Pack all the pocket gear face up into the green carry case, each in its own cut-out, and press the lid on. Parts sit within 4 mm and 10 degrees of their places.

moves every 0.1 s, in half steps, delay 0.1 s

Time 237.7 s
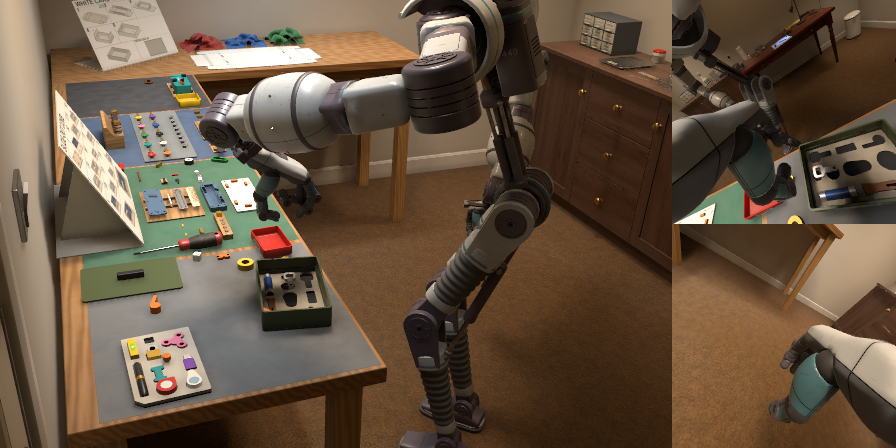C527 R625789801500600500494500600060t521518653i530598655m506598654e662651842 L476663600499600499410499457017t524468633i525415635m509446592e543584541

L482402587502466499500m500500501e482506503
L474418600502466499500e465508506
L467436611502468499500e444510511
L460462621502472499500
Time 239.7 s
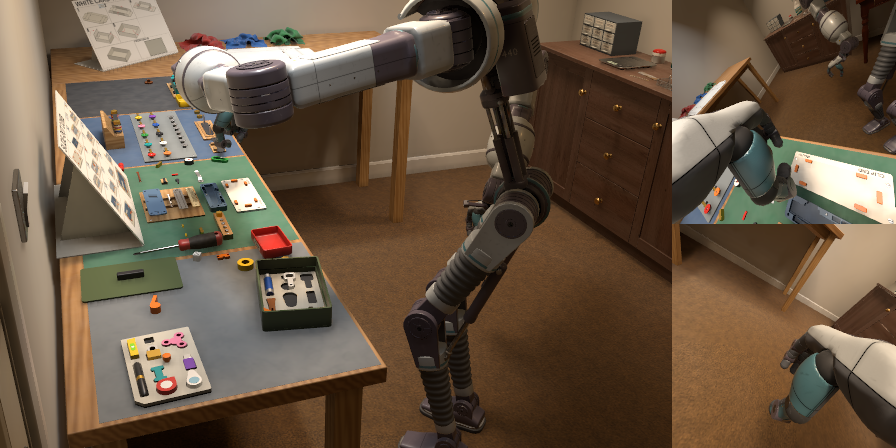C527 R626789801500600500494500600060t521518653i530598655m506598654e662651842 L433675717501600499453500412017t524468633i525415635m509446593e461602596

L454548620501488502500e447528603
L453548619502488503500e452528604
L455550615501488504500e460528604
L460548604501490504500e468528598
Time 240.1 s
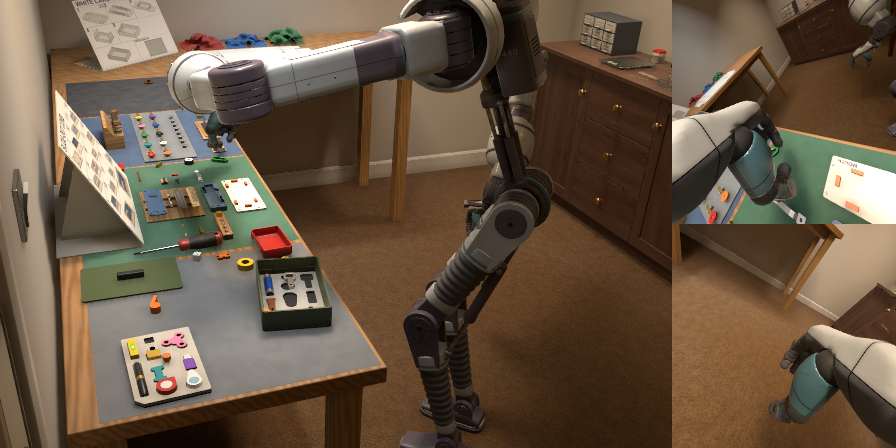C527 R626789801500600500494500600060t521518653i530598655m506598654e662652842 L424684741501600499461500408017t524468633i525415635m509446593e450608617

L466544589501492502500e478526585
L476540562501494502500e488522561
L486532538e493516538
L495522516
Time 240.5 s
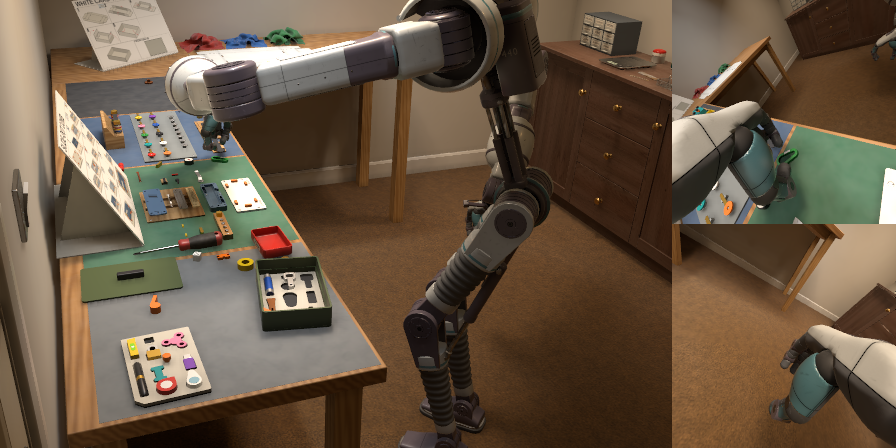C527 R625789801500600500494500600060t521518653i530598655m506598654e662651842 L418692755501600499465500406017t524468633i525415635m509446593e447612632

L499512506
hold
L498502501
hold
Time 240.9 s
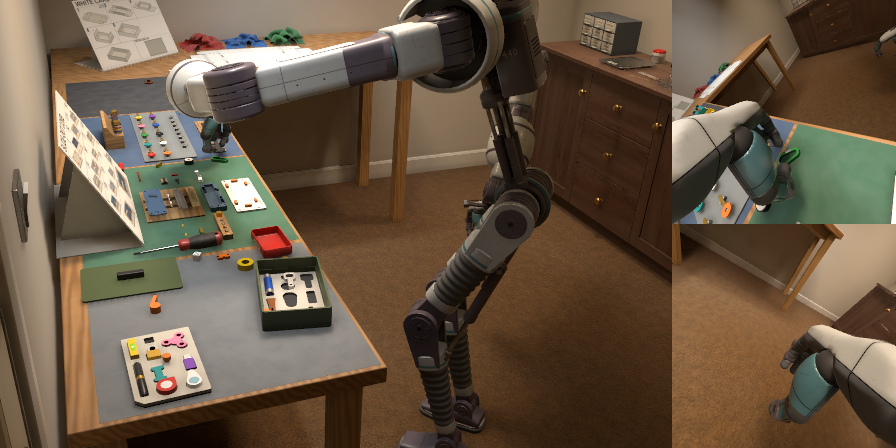C527 R626789801500600500494500600060t521518653i530598655m506598654e662652842 L418693756500600500465500406017t524468633i525415635m509446593e447613632

hold
L508516514500498500500
L513530525500496500500
L515546524500496500500
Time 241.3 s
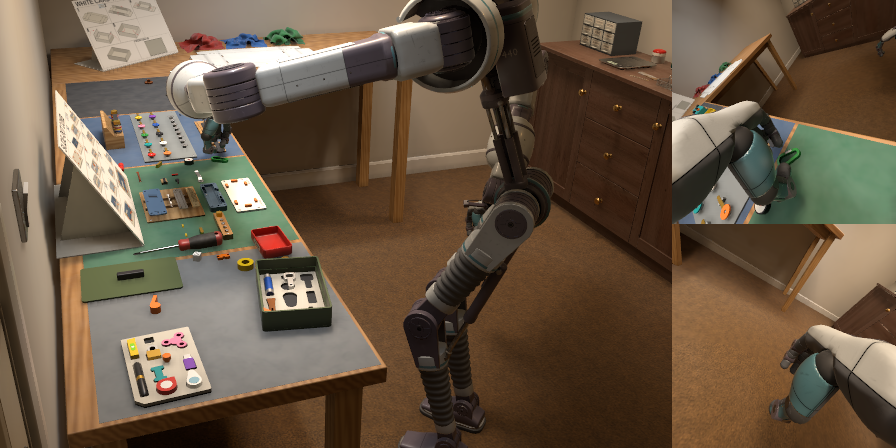C527 R626789801500600500494500600060t521518653i530598655m506598654e662652843 L419695758500600500466500406017t524468633i525415635m509446593e447614633

L506544515
L505538506
L501524502
L499512498e501498502
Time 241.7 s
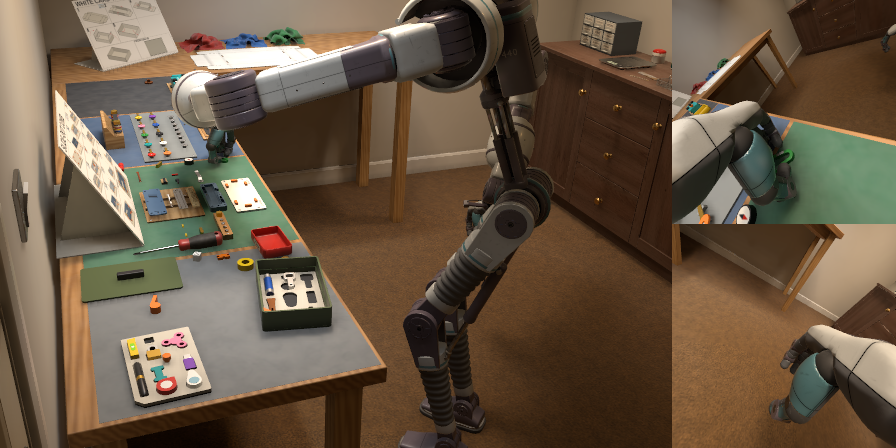C527 R626789801500600500494500600060t521518653i530598655m506598654e662652843 L420704760500600500467500406017t524468633i525415635m509446593e447619637

hold
L499506498i500500501
hold
hold
hold
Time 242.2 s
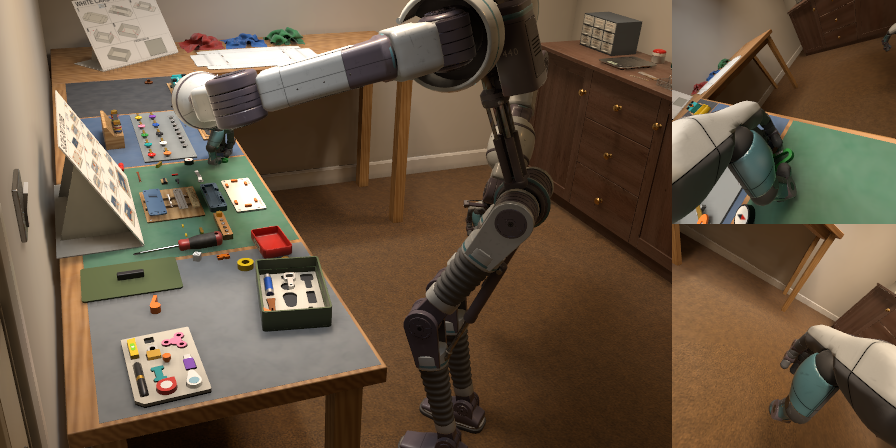C527 R626789801500600500494500600060t521518653i530598655m506598654e662651842 L420704761500600500467501406017t524468633i526416634m509446593e447619637

L500504497
L500502497t501499500i500500501
Lt500495500i500504501
L499502498
Li500504501
L499502498i500504501
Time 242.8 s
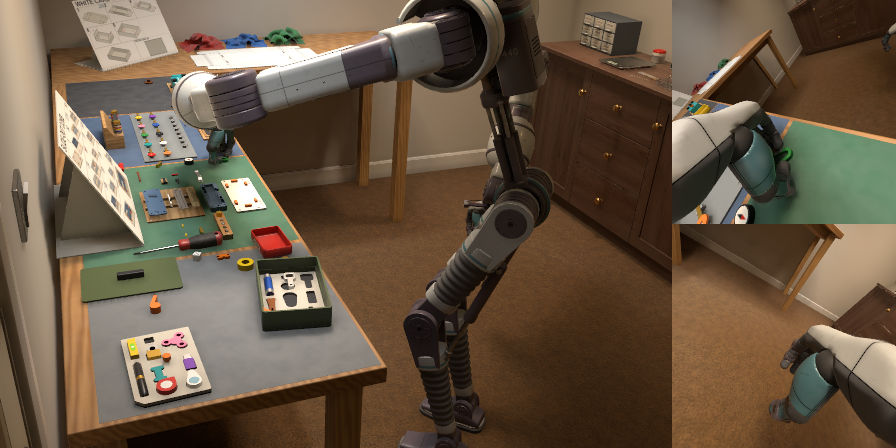C527 R626789801500600500494500600060t521518653i530598655m506598654e662651842 L420704761500600500467500406010t524464633i526419635m509446593e447619637

Lt500499500i500504501
Lt500498500i500505500
Lt500497500i500505500
Lt500501499i500501499
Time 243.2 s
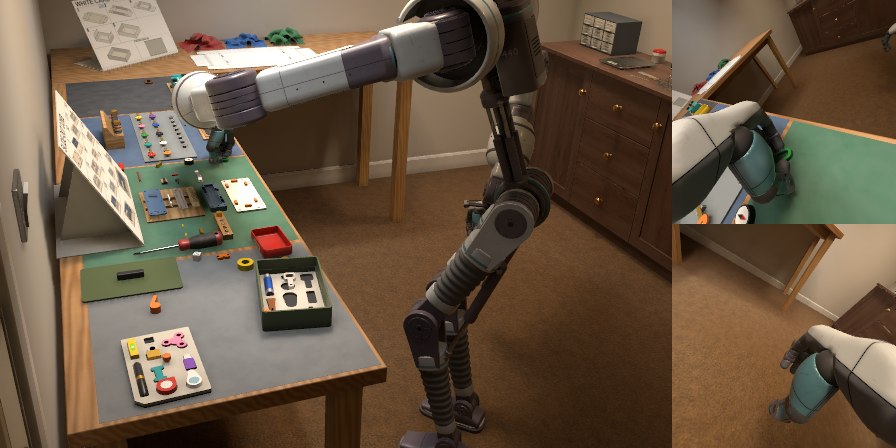C527 R626789801500600500494500600060t521518653i530598655m506598654e662651842 L420704761500600500467500406007t524463633i526423635m509446593e447618637

Lt501499499i501502499m500500497
Lt501498498m500501496
Lt501496499i501503499m500500496
Lm500500496
